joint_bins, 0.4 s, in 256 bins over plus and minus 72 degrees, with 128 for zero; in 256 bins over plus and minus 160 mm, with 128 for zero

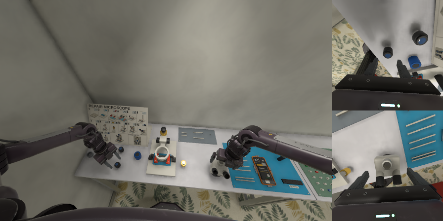R joints 64 60 -97 102 -63 -18 -39, 392 -286 138, -1 0 -100, -23 -97 0, 110. L joints 51 63 -89 81 -58 8 -16, 365 340 87, -17 -30 -94, 87 -50 0, 54. Torso joints 946. Base. Head 5 48. Camera 135 7 836, 67 6 -74, 9 -100 0

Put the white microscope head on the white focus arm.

127 127 127 126 130 127 127 255 128 128 128 128 128 128 128 125 128 128 128 128 128 128
